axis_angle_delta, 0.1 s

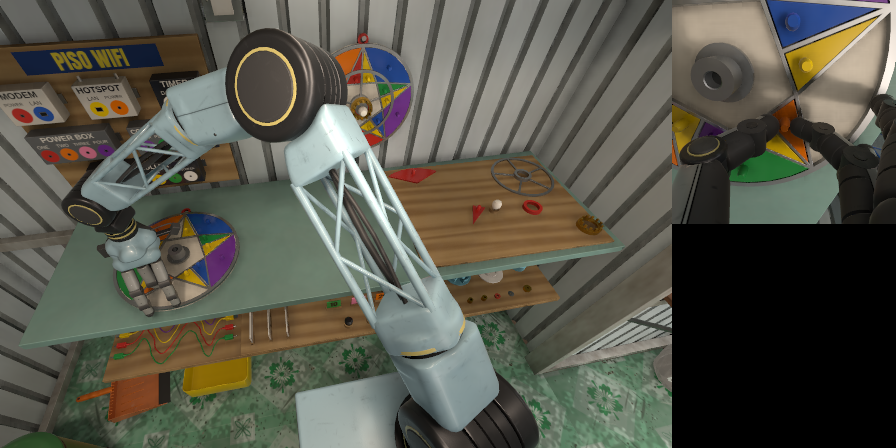R 536 555 34, 4 1 -100, -97 -23 -4, 10, tips 0 -17 175, 30 95 176, 0 16 177, -30 94 176. Base. Camera 17 189 724, 65 -13 -75, -19 -98 0

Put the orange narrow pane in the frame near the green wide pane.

position: 0.0 -0.1 0.2; gripper: 1.7; thumb: 0.0 -0.6 0.0; index: 0.0 0.5 -0.2; middle: 0.0 0.5 0.0; ring: 0.0 0.5 -0.2
